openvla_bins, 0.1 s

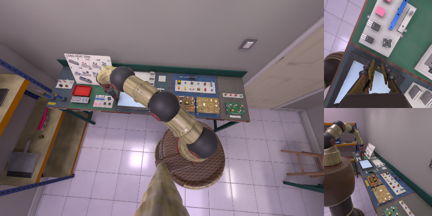R -419 -104 1122, -1 36 93, -44 -84 32, 23. Base. Camera 1053, 1 -36 -93

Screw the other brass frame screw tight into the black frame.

129 129 128 128 111 86 44 128 128 128
